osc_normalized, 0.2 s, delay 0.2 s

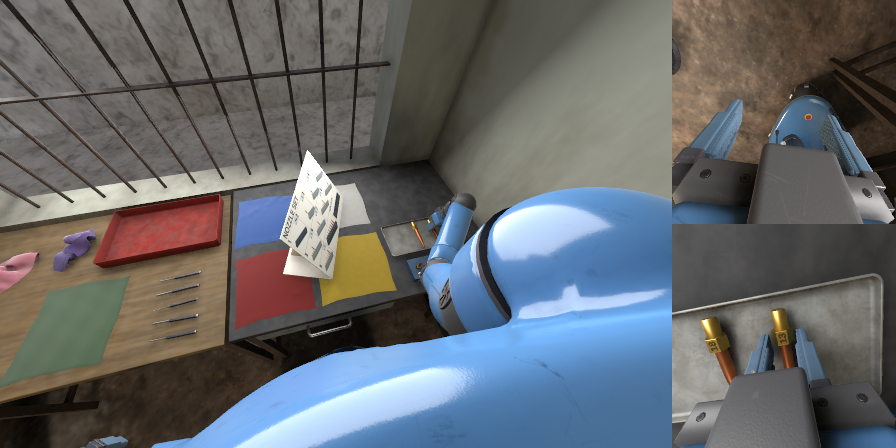R 430 -647 863, 25 -5 -97, -19 -98 0, 29. L 180 550 883, 0 0 -100, 71 -71 0, 94. Base. Head -25 54. Camera 97 -30 1661, 53 -24 -81, -41 -91 0

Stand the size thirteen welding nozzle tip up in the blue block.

[0.001, -0.001, -0.003, 0.000, 0.000, 0.000, 1.00, 0.000, 0.000, 0.000, 0.000, 0.000, 0.000, -1.00, 0.000, 0.000, 0.000, 0.000, 0.000]
